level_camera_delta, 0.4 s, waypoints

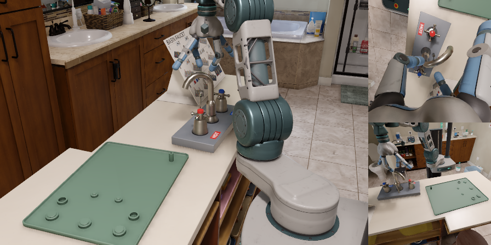R 70 343 1169, 0 100 -1, -62 1 79, 40, tips 0 -29 157, 124 0 138, 0 30 158, -124 0 138. Base. Camera 589, 0 43 90, 100 1 0

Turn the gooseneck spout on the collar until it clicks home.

R494524503501519500501t500500500i500500500m500500500r500500501 B500500500
